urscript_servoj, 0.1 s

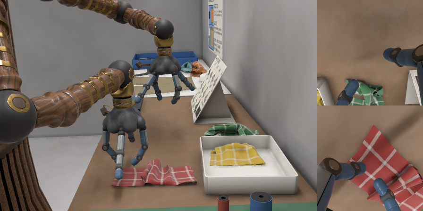R joints 67 48 -119 128 41 -97 69, 417 -147 59, 0 0 -100, 100 -1 0, 26, tips 0 -23 179, 147 0 157, 0 22 179, -146 0 158. L joints 61 76 -108 122 68 -82 15, 540 247 164, 1 0 -100, -65 76 -1, 70, tips 0 45 179, 146 0 158, 0 -45 179, -146 0 157. Torso joints 459. Base. Camera 589 -1220 522, -6 97 -26, 100 5 -4
servoj([1.1765, 0.8424, -2.0789, 2.2309, 0.7140, -1.6904, 1.2076]) # right
rq_move(221) # right
set_thumb([0.000, -0.023, 0.179]) # right
set_index([0.147, 0.000, 0.157]) # right
set_middle([0.000, 0.022, 0.179]) # right
set_ring([-0.146, 0.000, 0.158]) # right
servoj([1.0635, 1.3317, -1.8882, 2.1275, 1.1907, -1.4299, 0.2628]) # left
rq_move(163) # left
set_thumb([0.000, 0.045, 0.179]) # left
set_index([0.146, 0.000, 0.158]) # left
set_middle([0.000, -0.045, 0.179]) # left
set_ring([-0.146, 0.000, 0.157]) # left
set_torso([0.459])
set_base([0.000, 0.000, 0.0000])

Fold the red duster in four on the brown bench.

servoj([1.1788, 0.8406, -2.0882, 2.2162, 0.7064, -1.6759, 1.2011]) # right
set_index([0.146, 0.000, 0.157]) # right
set_middle([0.000, 0.023, 0.179]) # right
set_ring([-0.147, 0.000, 0.157]) # right
set_base([0.000, 0.000, -0.0004])
